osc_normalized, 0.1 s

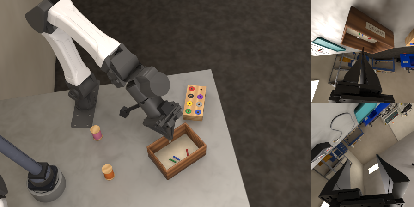R 270 -327 127, 95 27 -14, -18 87 46, 75. L 347 109 95, 55 -37 -75, 56 83 0, 4. Camera 417 -472 1009, -10 60 -79, 100 5 -8

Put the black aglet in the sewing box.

[0.000, 0.000, 0.000, 0.000, 0.000, 0.000, -1.00, -0.021, -0.042, -0.023, 0.006, 0.009, -0.018, 1.00]
